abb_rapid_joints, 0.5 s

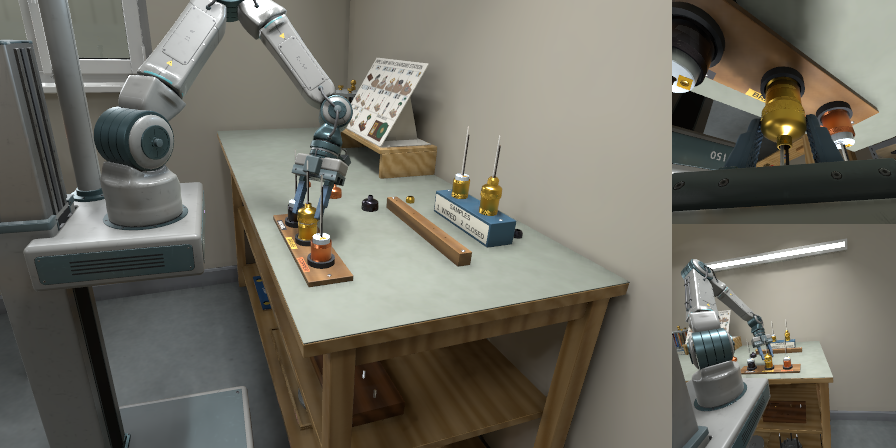R joints -46 39 -52 123 10 52 -58, 395 -51 82, -35 -36 -87, 71 -70 0, 46. Torso joints 551. Base. Camera 215 -931 432, 25 89 -39, 97 -26 2
MoveAbsJ [-46.2,39.4,-52.4,123.0,9.8,51.7,-57.6], vmax, fine, tool0;
g_MoveTo 45.9;
Set_torso [551.2];
Set_base [0.0,0.0,0.0];

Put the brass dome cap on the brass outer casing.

MoveAbsJ [-46.0,39.6,-52.2,123.2,9.9,51.4,-57.6], vmax, fine, tool0;
g_MoveTo 35.4;
Set_base [-0.1,0.0,0.0];
